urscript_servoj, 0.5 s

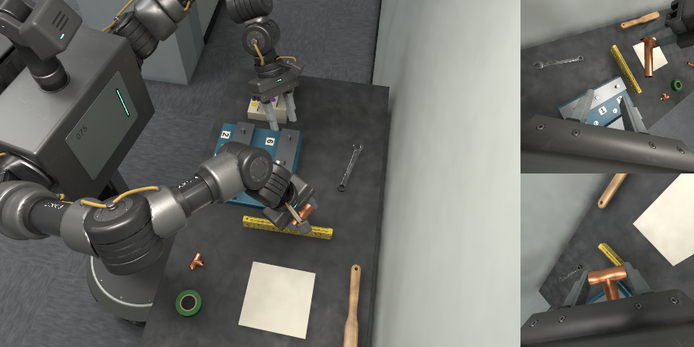R joints 115 6 -111 82 -57 13 15, 630 -3 160, 29 25 -92, -36 -87 -35, 58. L joints 126 48 -105 127 -58 6 -34, 508 195 220, 40 -38 -83, -51 -85 15, 47. Torso joints 668. Base. Camera 746 -449 1083, -23 48 -85, 93 38 -4
servoj([2.0049, 0.1095, -1.9290, 1.4266, -0.9985, 0.2311, 0.2634]) # right
rq_move(121) # right
servoj([2.1971, 0.8318, -1.8403, 2.2093, -1.0047, 0.0973, -0.5882]) # left
rq_move(146) # left
set_torso([0.668])
set_base([0.000, 0.000, 0.0000])

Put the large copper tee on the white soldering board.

servoj([2.0311, 0.2021, -2.1021, 1.3165, -1.0118, 0.4281, -0.2337]) # right
rq_move(144) # right
servoj([2.2658, 0.8415, -1.8557, 2.2183, -1.1145, 0.0770, -0.6564]) # left
set_base([0.000, 0.000, 0.0002])
